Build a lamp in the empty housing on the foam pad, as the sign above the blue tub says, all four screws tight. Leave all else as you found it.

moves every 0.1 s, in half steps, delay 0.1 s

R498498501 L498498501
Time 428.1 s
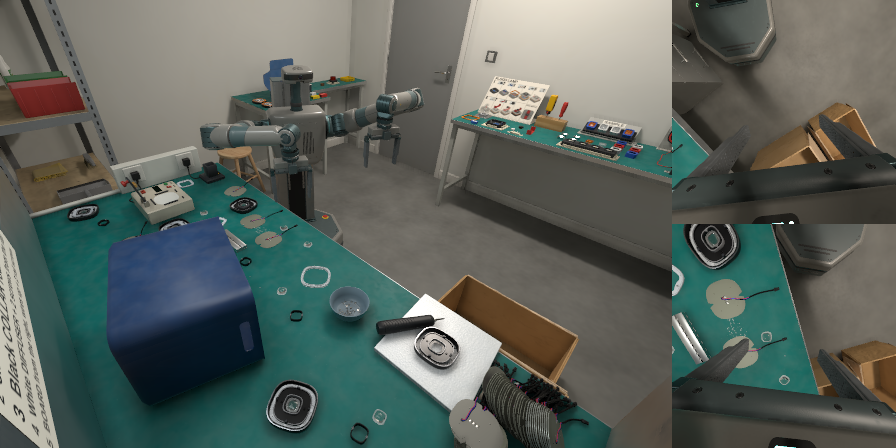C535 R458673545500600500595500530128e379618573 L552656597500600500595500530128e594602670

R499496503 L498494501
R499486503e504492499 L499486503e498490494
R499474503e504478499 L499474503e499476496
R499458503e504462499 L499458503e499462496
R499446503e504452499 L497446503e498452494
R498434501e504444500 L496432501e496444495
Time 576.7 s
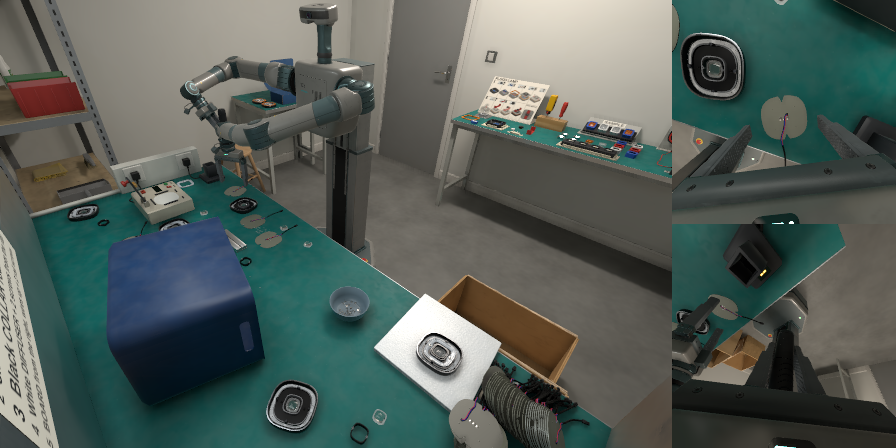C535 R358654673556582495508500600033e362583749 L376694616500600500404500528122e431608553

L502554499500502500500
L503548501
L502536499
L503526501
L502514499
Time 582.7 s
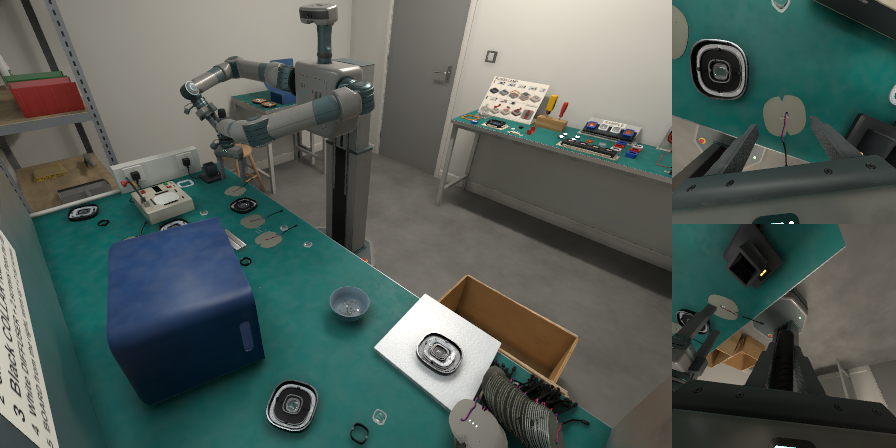C535 R358654673556582495508500600033e362583749 L376689615500600500404500529097e431604552

hold
hold
hold
hold
hold
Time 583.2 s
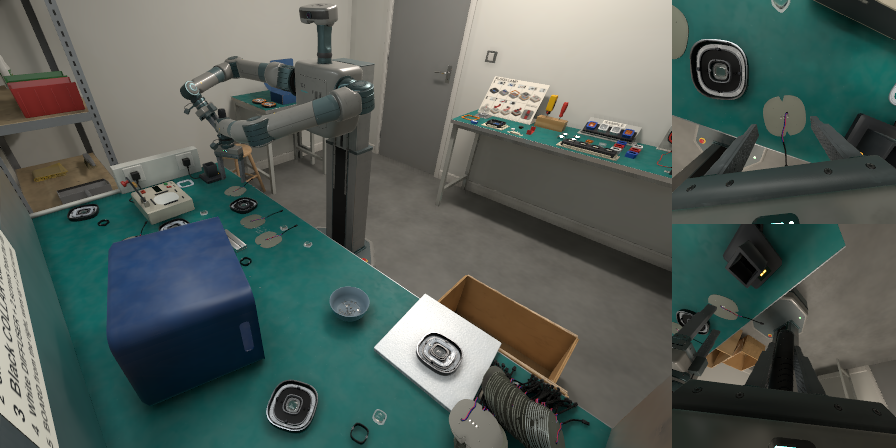C535 R358654673556582495508500600033e362583749 L376689615500600500404500529097e431604552

hold
hold
L504498500500500500523
hold
hold
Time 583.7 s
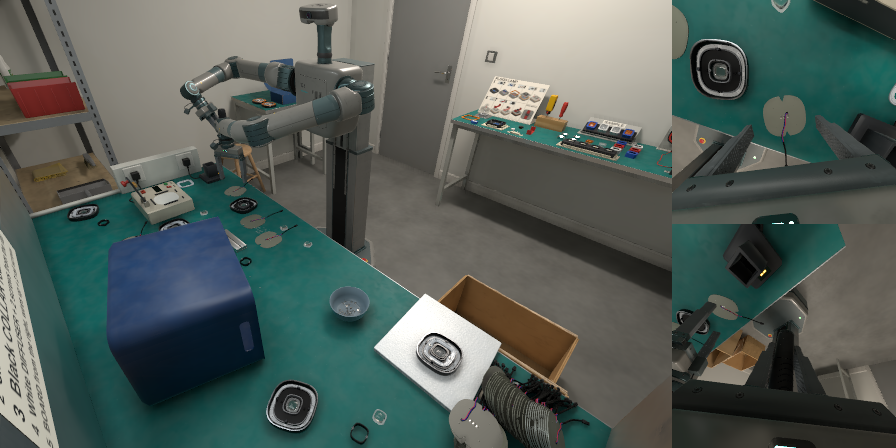C535 R358654673556582495508500600033e362583749 L376689615500600500404500529120e431604552

hold
L502504499
L501526502
L501550502
L501564504
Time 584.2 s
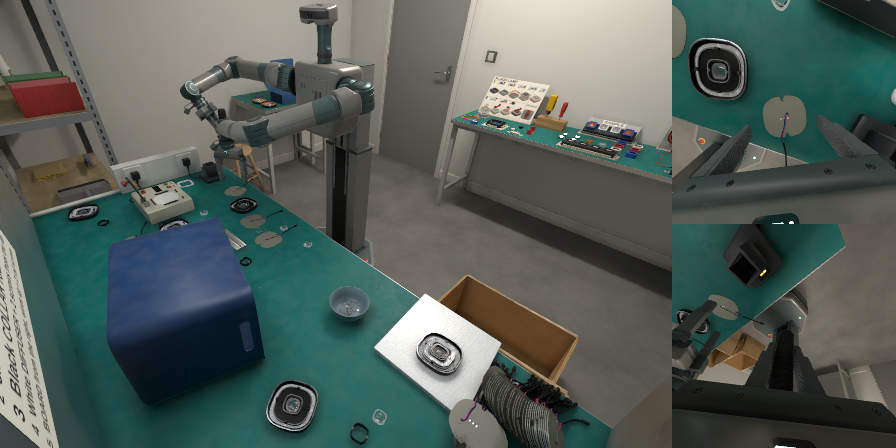C535 R359654673556582495508500600033e362583749 L376692615500600500404500529120e431605552

L503564503501500502500
L503554503
L503542501
L502530499
L502520499
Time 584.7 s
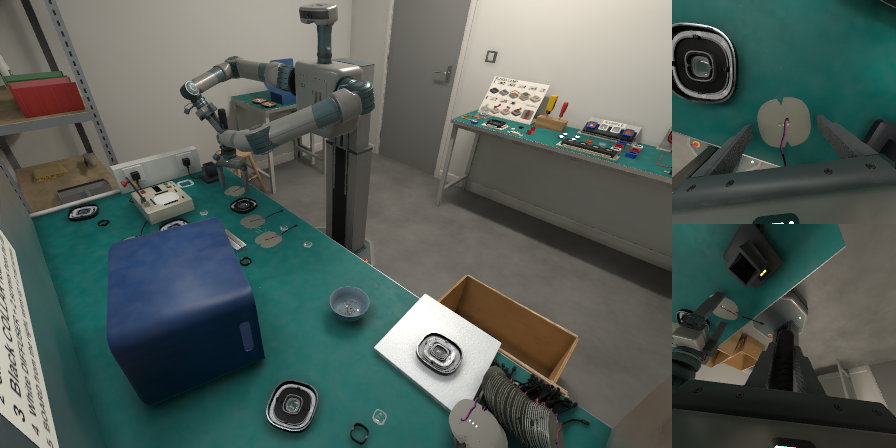C535 R359654673556582495508500600033e362583749 L376703616500600500404500529120e432613555

hold
hold
hold
hold
hold
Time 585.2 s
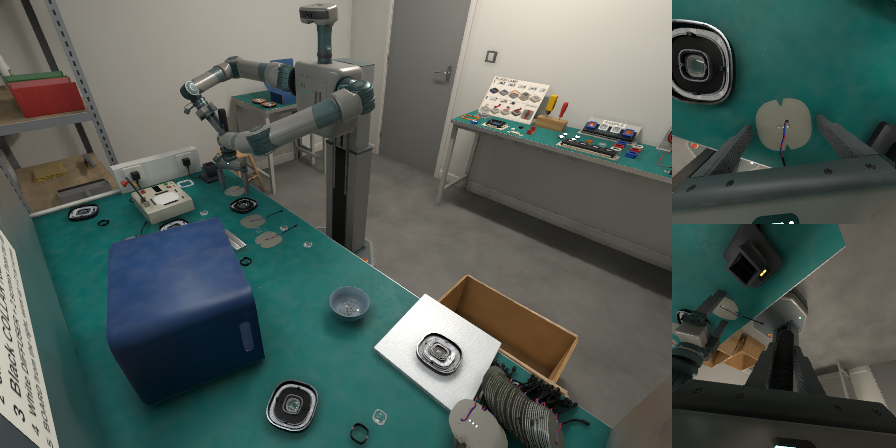C535 R359654673556582495508500600033e362583749 L376705616500600500404500529120e432615555

hold
hold
L503500501500500500476
hold
hold
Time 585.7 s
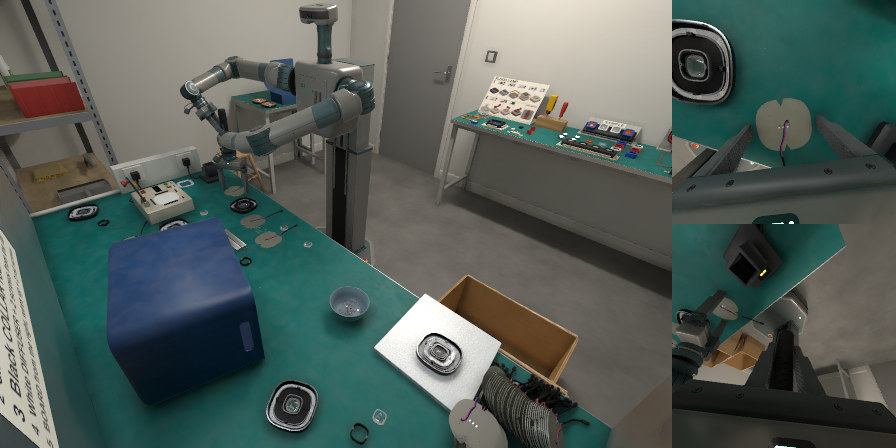C535 R359654673556582495508500600033e362583749 L376705616500600500404500529102e432615556

hold
hold
L504500499500500500496
hold
hold
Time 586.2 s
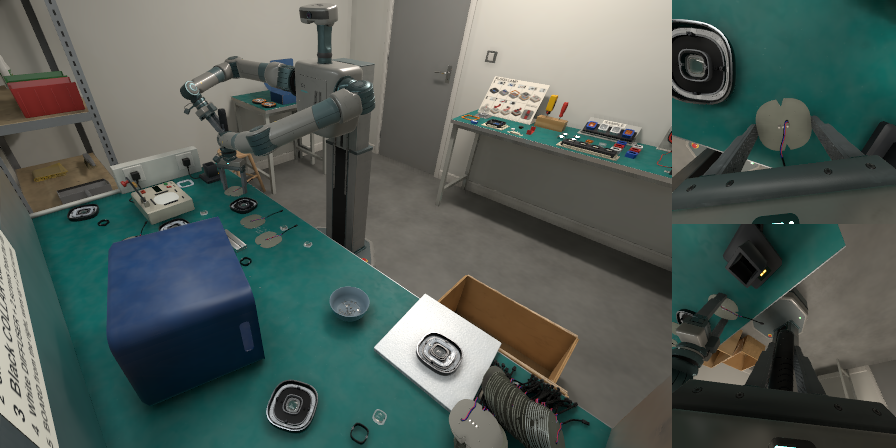C535 R359654673556582495508500600033e362583749 L376705616500600500404500529099e432615556

hold
hold
hold
L503490501
L503480501
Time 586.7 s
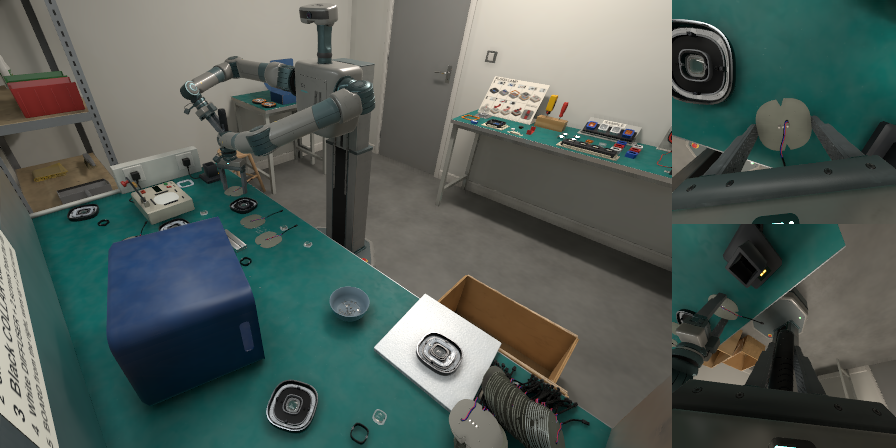C535 R359654673556582495508500600033e362583749 L376705616500600500404500529099e432615556

L503460501
L502442499
L503410497e491446484
L509386490500498500500e493428473
L523374467500490500500
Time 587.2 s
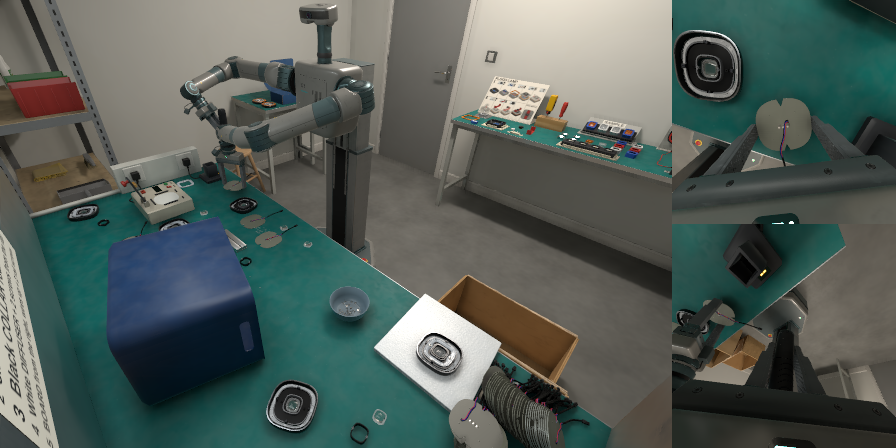C535 R358654673556582495508500600033e362583749 L376695616500600500404500528099e431610554

L543382435500478500500
L562412402500466500500
L576444377500458500500
L583470363501454497500e585482373
L588480359501452497500e595484376
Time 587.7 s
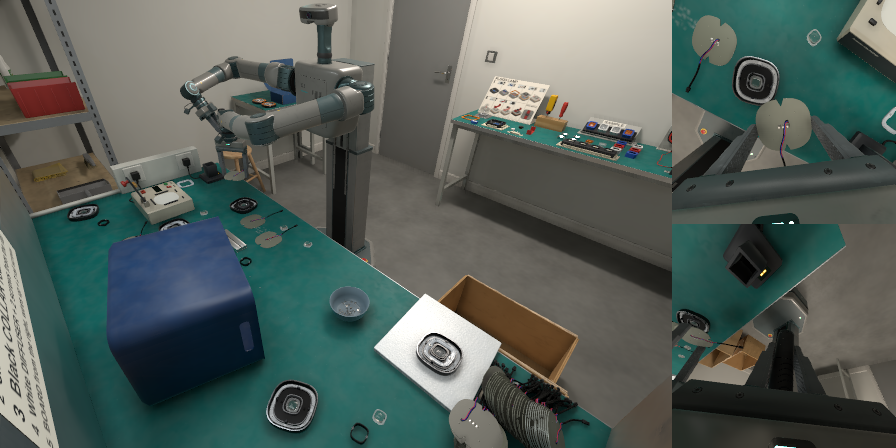C535 R359654673557582495508500600033e362583749 L386676600499600500401499510099e437597536

L588486359501450497500e600486384
L588486359499450498500
L587486357499450498500
L589486357500452500500
L589486357500452500500
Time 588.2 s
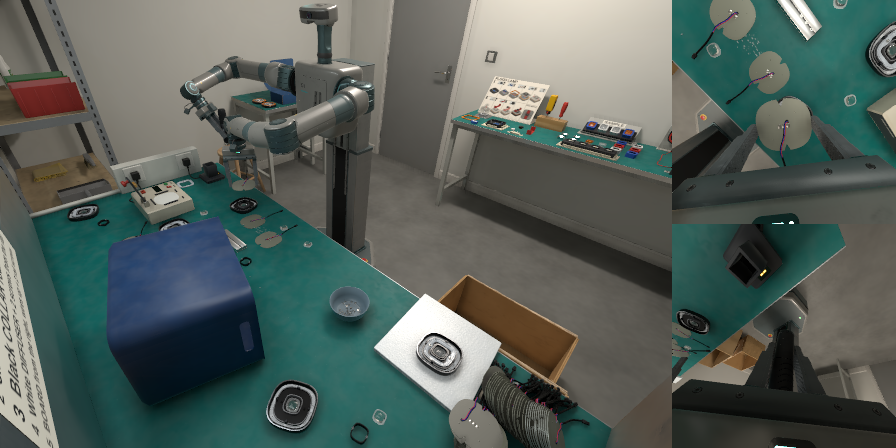C535 R358654673556582495508500600033e362583749 L402673571499600500403499475099e459594512

L588486359500452500500
L588486359499452498500e633482429
L588486359499452498500
L588484359499452498500
L588486359499450498500
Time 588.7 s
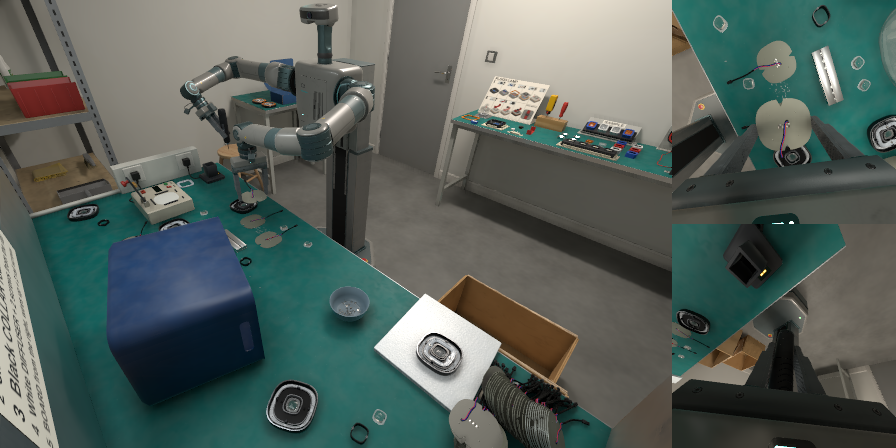C535 R359654673556582495508500600033e362583749 L419671542499600500417500444099e486592495

L586484360500452500500
L584486365500454500500e628484475
Re496498495 L572488385500460500500
L558490408500468500500
L537494442497480499500
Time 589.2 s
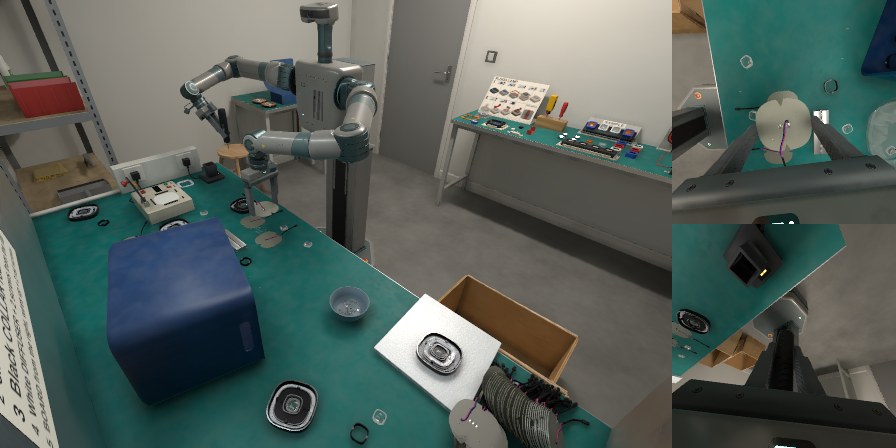C535 R359654673556582495508500600033e362582749 L435668515499600501439500421099e514589487

hold
hold
L504498499500498500500
hold
hold
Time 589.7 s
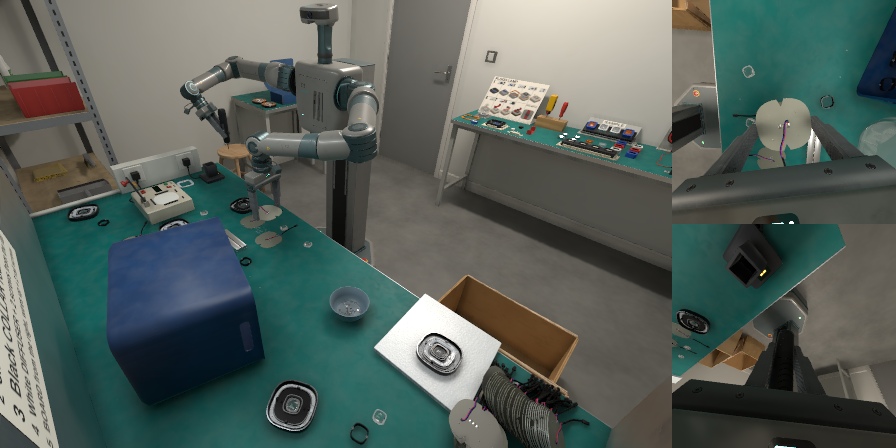C535 R358654673556582495508500600033e362583749 L438668510500600500444500417099e520588487

hold
B501501501
B504505506
B509513513
B515522522
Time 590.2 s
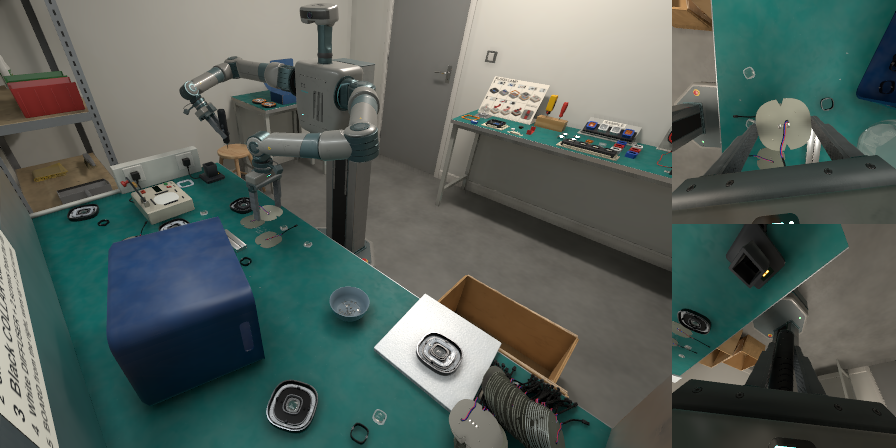C535 R358655670557582495507501600033e361583747 L440667508500600500445500416099e521589486

B521531531
B526538539
B530544544
B532549549
B534553554
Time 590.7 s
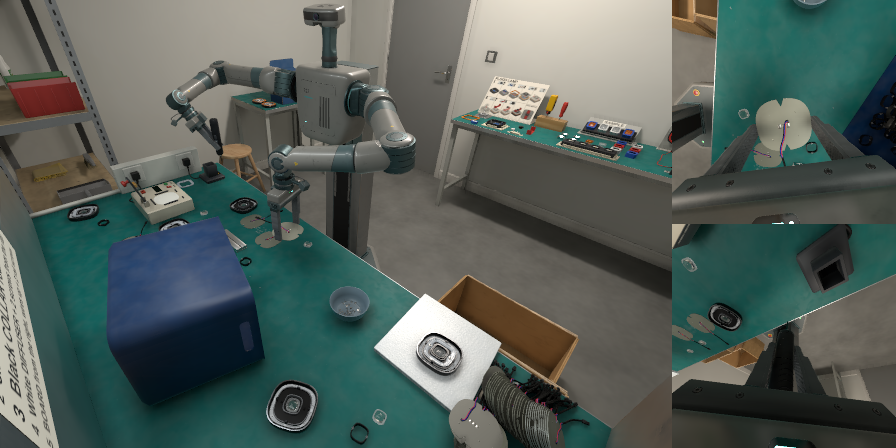C535 R362654627557582504494500600033e354583709 L465668478500600500457500410099e545589469

B536556557
L504498500 B537557558
B537557558
B536556557
B535553554
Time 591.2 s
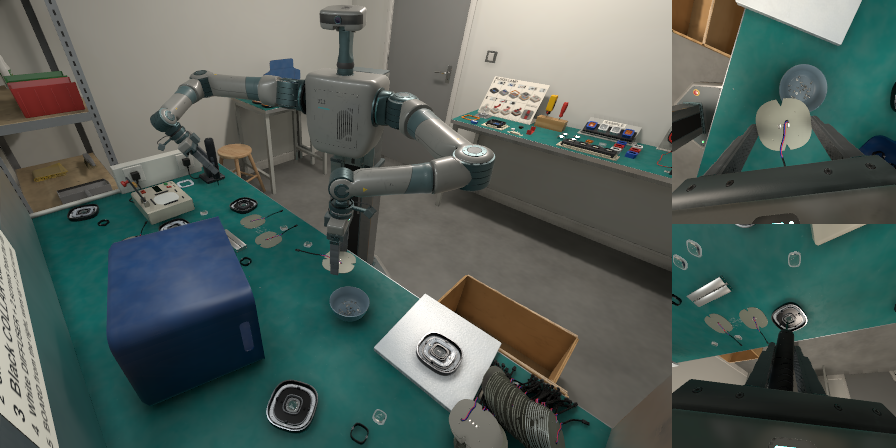C535 R378654564554582516472500596033e353583643 L511668440500600500477500403099e590589449

B532549549
B528543544
B524537538
B520529531
B515521522
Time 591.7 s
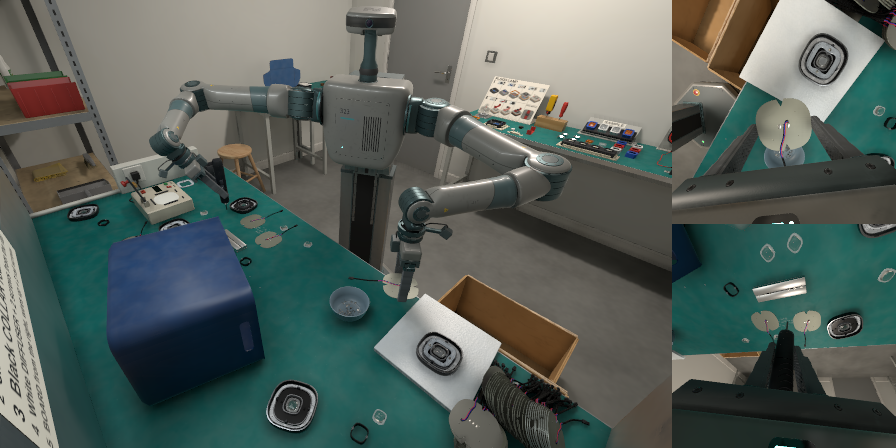C535 R401654517551582525457500590033e364583589 L552668417499600500494500400099e631588439

B509513513
B504505505
hold
hold
hold
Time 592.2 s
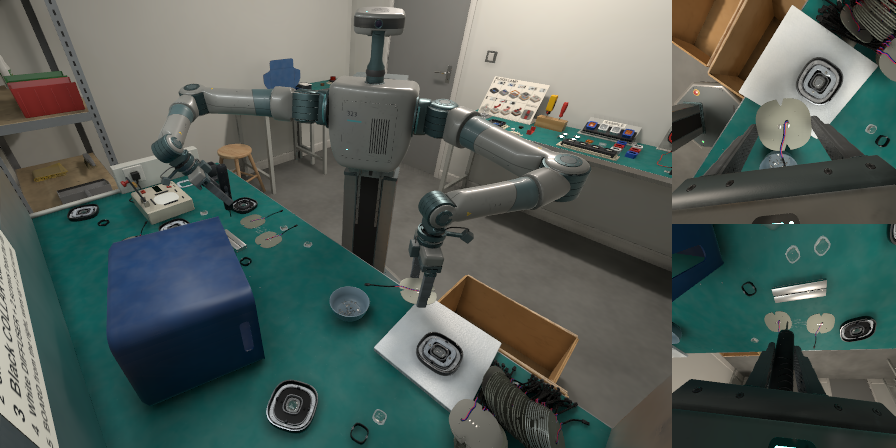C535 R406654509550582526454500589033e368583575 L560668414500600500497500400099e642589438

hold
hold
hold
hold
hold
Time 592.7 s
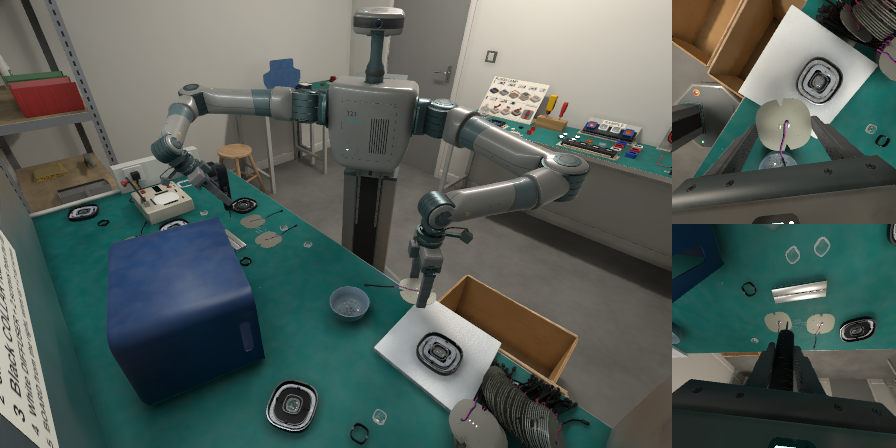C535 R406654509550582526454500589033e368583575 L560668413500600500497500400099e641589438

hold
hold
hold
L506506483500488500500
L510516461500472500500
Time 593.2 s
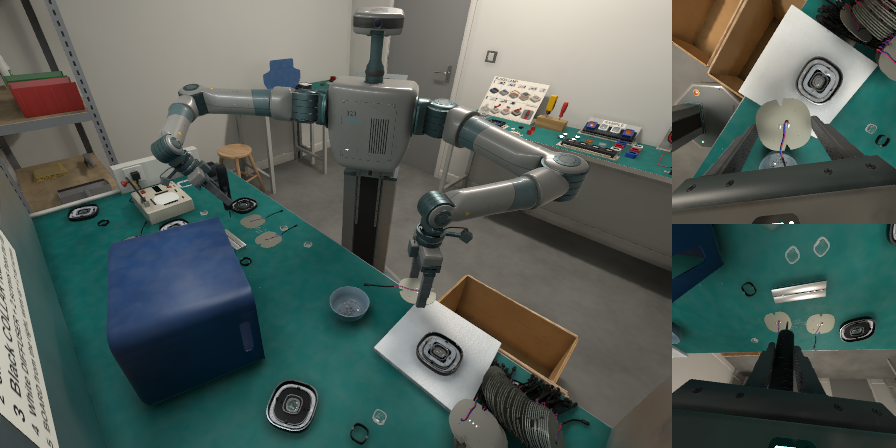C535 R405654509550582526454500589033e368583575 L560668413500600500497500400099e641589437

L514528432500454500500
L518538411500438500500
L520544395500428500500
L522548388498424501500
L523548385497422499500e457526483
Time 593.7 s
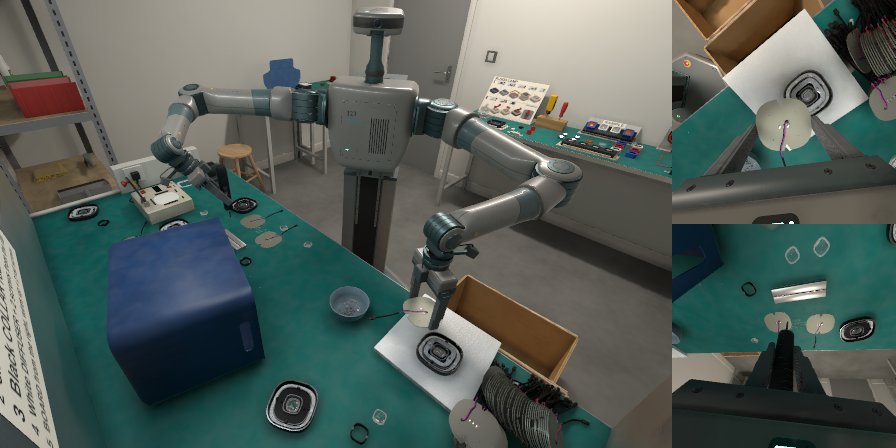C535 R405654509550582526454500589033e368583575 L563675398500600501533501406099e638592436

L524550387497422499500e452526483
L520552406497434499500e449526481
L515554429497450499500
L509550458497470499500
L505540481
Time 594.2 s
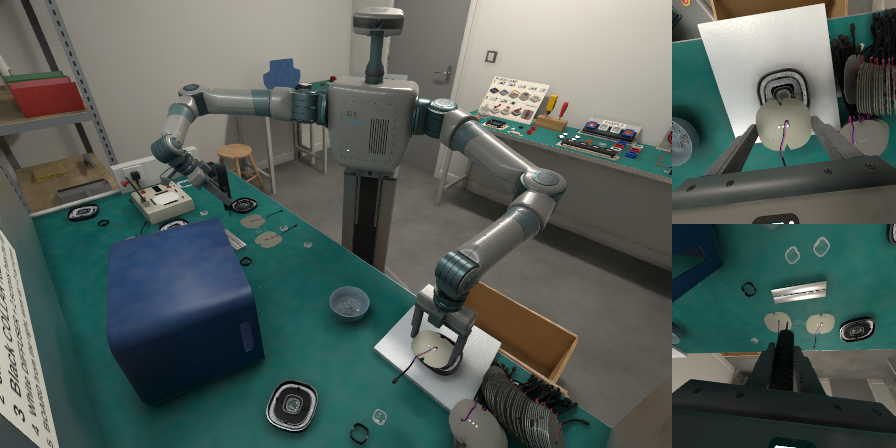C535 R405654509550582526454500589033e368583575 L566685378500600501572500431099e629598433

L504526494
hold
hold
hold
hold
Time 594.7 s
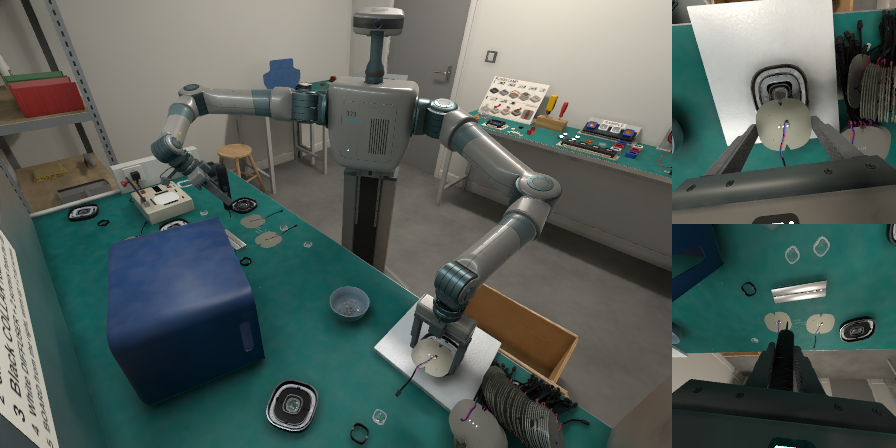C535 R405654509550582526454500589033e368583575 L566690377501600500575500434099e627601433

hold
hold
hold
hold
hold
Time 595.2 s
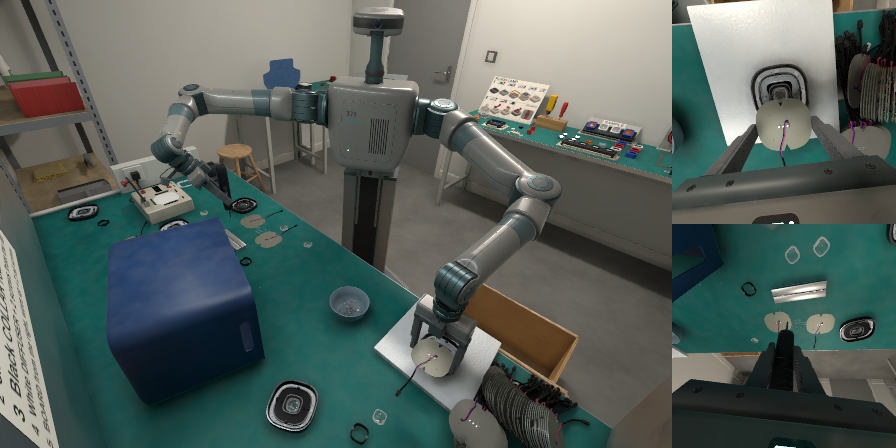C535 R405654509550582526454500589033e368583575 L566690377501600500575500434099e627601432

L522500522
L539502543499500503500
L553510556
L553516556
L538526541
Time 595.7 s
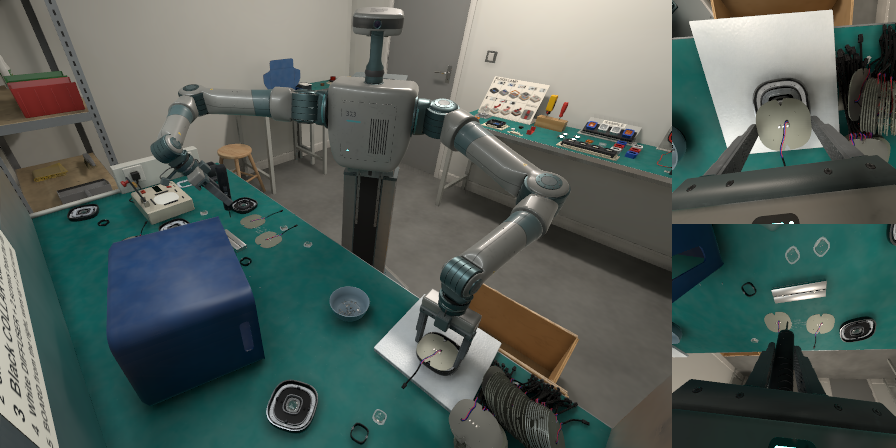C535 R405654509550582526454500589033e368583575 L572691382500600499575500434099e634601435

L520534524
L508532510
L501524504
L503514501
hold
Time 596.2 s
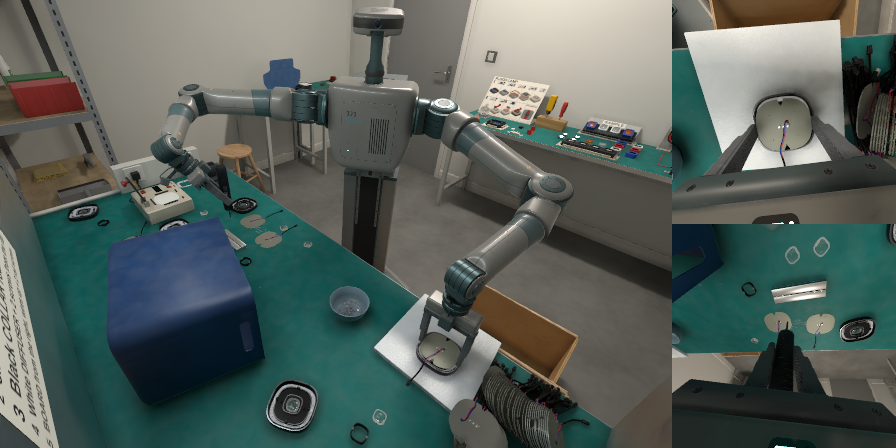C535 R405654509550582526454500589033e368583575 L575697386500600500575500434099e639604438

hold
hold
hold
hold
hold
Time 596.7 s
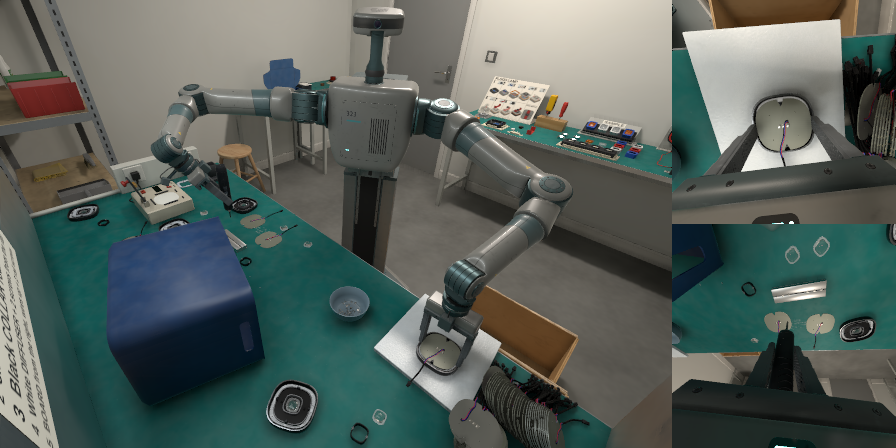C535 R405654509550582526454500589033e368583575 L575697386500600500575500434099e639604438

hold
hold
hold
L501500502500500500529
hold
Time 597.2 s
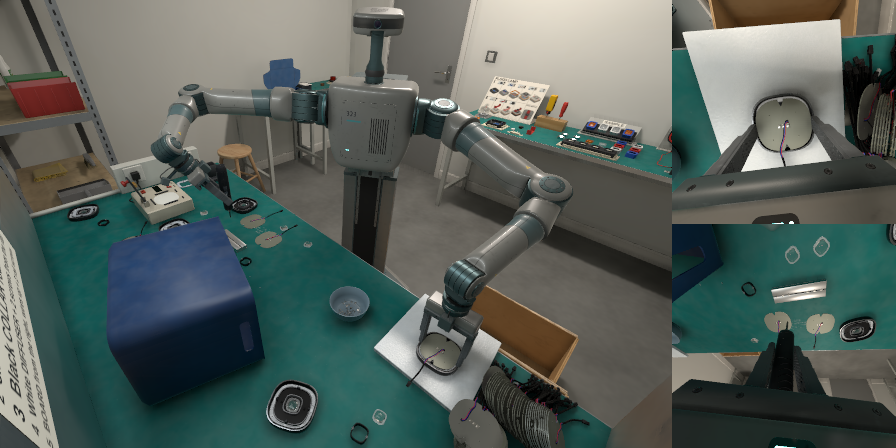C535 R405654509550582526454500589033e368583575 L575697386500600500575500434099e639604438

hold
hold
hold
hold
R503498501 L503496501
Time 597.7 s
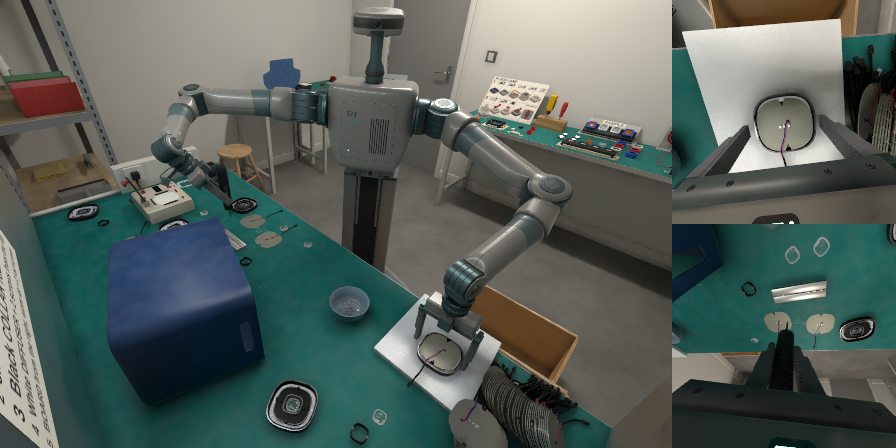C535 R405654509550582526454500589033e368583575 L575697386500600500575500434128e638604438

R503512501 L503484501
R502532499 L503468501501502502500e504482499
R502560499 L504450499500508504500e511472500
R501582497498500501500 L506440498499518509500
R501586497 L505448496500536515500
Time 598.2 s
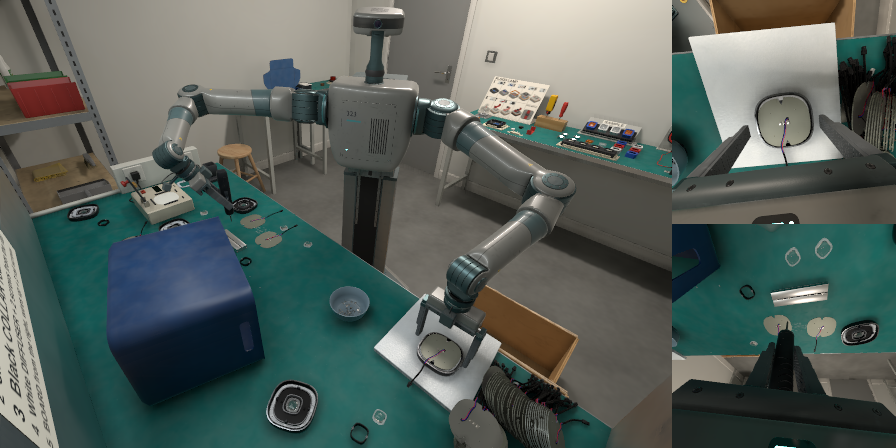C535 R406661508551582526454500589033e367584574 L576692386499600500573501432128e640602438

R502578499 L506464493499554524500
R502560499 L507480491499566530500
R503544501 L509490490498572533500
R503524501 L509494490497574536500
R501510502 L512494491497576536500
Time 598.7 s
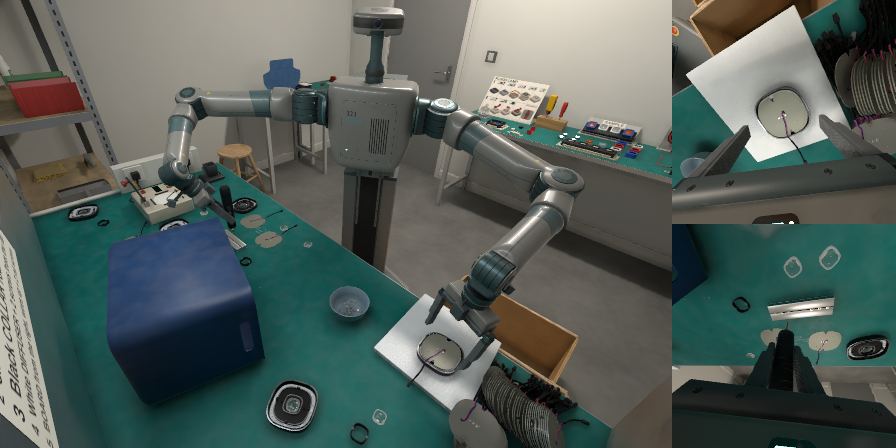C535 R406675508550583526454500589033e367585569 L576687384482598504540511409128e646600442

L512496491497576536500e500518506
L512496493494576535500
L510498494494576535500
L510500494496576534500
L513502495496576534500
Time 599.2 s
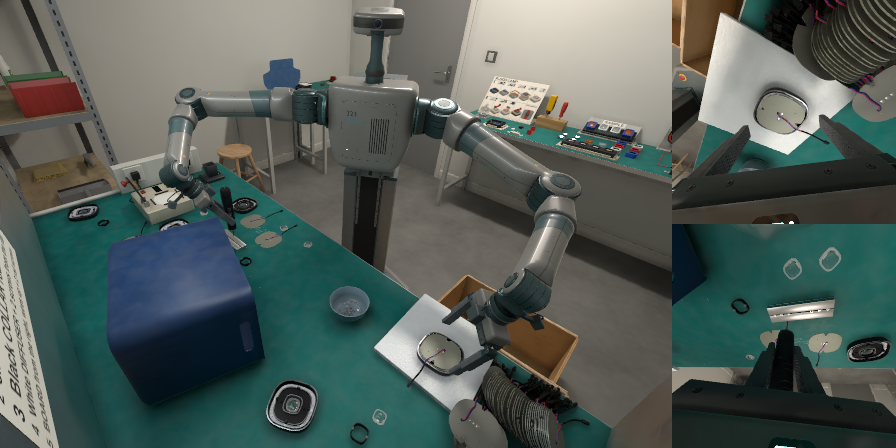C535 R406676508550583525454501589033e367585569 L579686382463591517485512402128e646604443

L514504497496576534500
L514510497496570532500
L513516499497562529500
L509526501499544520500
L507530501
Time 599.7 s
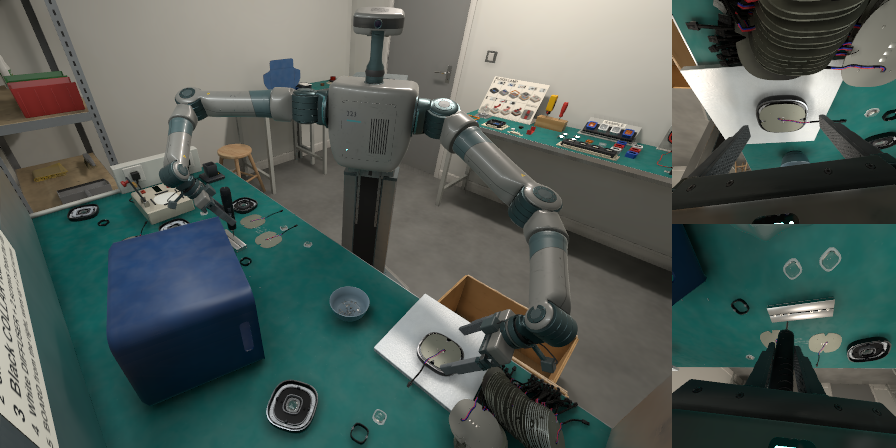C535 R406676508550583525454501589033e367585569 L581688381457583534442503419128e634611438

L503524503499510503500
R503496501 L503514503
hold
hold
hold
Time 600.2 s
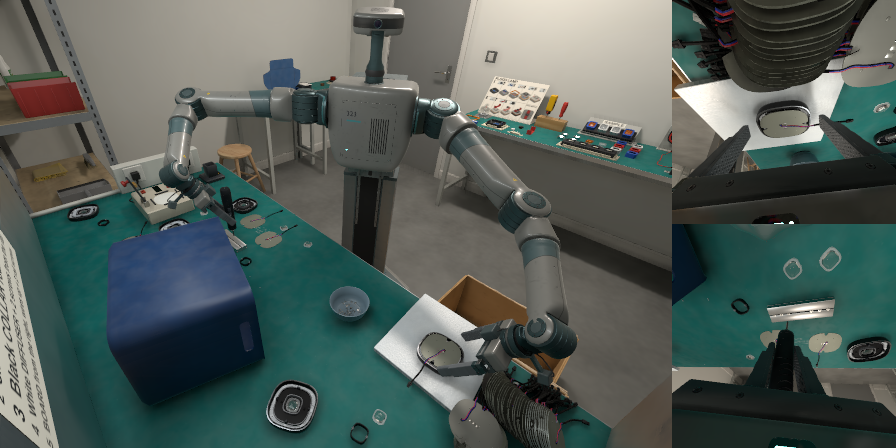C535 R406676508550583525454501589033e367585569 L581692381457582539433500426128e627614436

hold
hold
hold
hold
hold
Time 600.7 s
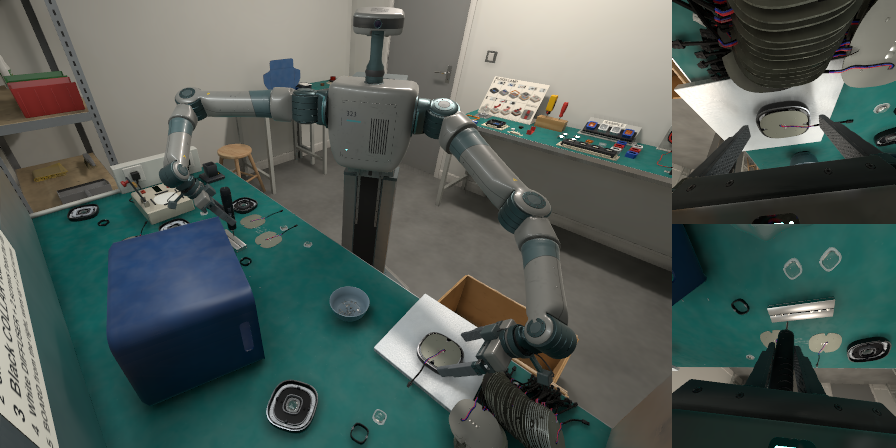C535 R406676508550583525454501589033e367585569 L581692381457582539433500426128e627614436

hold
hold
hold
hold
hold
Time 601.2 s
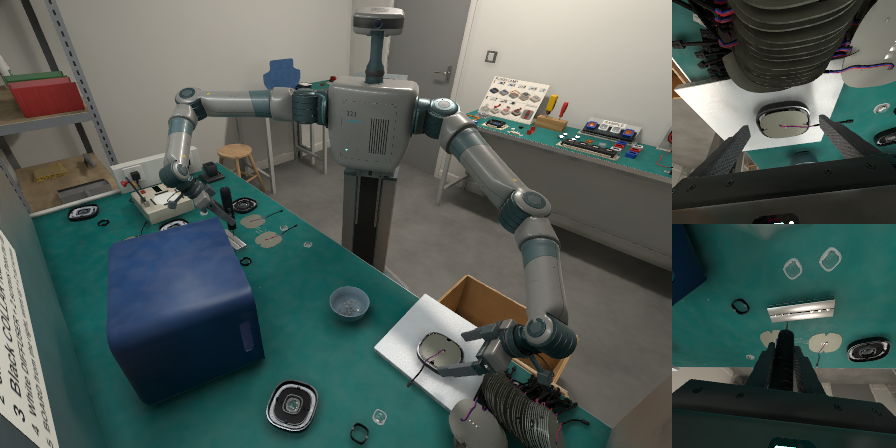C535 R406676508550583525454501589033e367585569 L581692381457582539433500425128e627614436

hold
hold
hold
hold
hold
